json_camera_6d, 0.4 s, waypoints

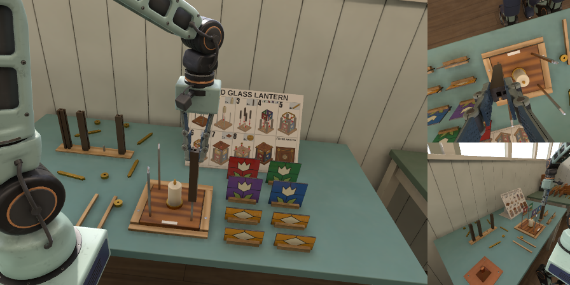R -46 24 736, -8 85 52, -99 -11 2, 22. Base. Camera 657, 8 -85 -51
{"arm": {"position": [-0.046, 0.024, 0.736], "rotation": [-0.076, 0.513, -0.855, -0.994, -0.109, 0.022], "gripper": 0.022}, "base": [0.000, 0.000, 0.000]}

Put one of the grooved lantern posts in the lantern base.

{"arm": {"position": [-0.051, 0.076, 0.766], "rotation": [-0.076, 0.513, -0.855, -0.994, -0.108, 0.023], "gripper": 0.000}, "base": [0.000, 0.000, 0.000]}
